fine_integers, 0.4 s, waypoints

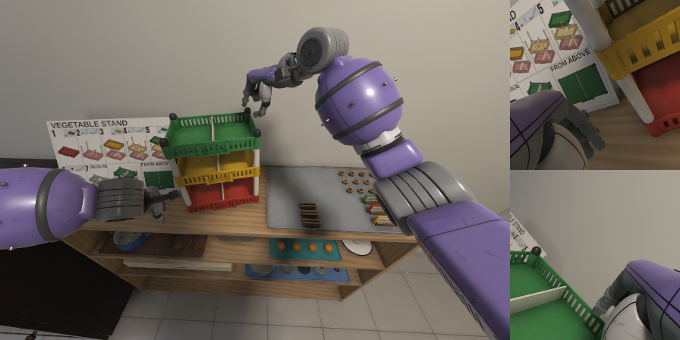R 575 112 346, 14 31 -94, 62 71 33, 23, tips 17 24 119, 15 81 129, 6 43 75, -10 40 66. L 350 345 97, 0 0 -100, -77 -64 0, 26, tips 15 -26 124, 23 -68 125, 6 -67 126, -10 -40 66. Base. Head 11 42. Camera 112 16 539, 73 14 -67, 19 -98 0
57462,11171,34595,10429,28816,5455,2258,1729,2443,11900,1464,8067,12874,603,4335,7460,-961,3988,6583,35015,34546,9671,-28425,13292,1,2628,1479,-2609,12398,2342,-6752,12532,582,-6722,12558,-953,-3991,6603,0,0,0,1864,7310

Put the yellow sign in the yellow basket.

57461,11172,34591,10429,28817,5456,7095,1451,-1185,12325,1495,10533,12427,602,4334,7451,-963,3988,6574,35013,34545,9666,-28425,13292,3,2622,1477,-2617,12398,2345,-6755,12530,579,-6725,12555,-950,-3989,6610,-6,4,0,1860,7309
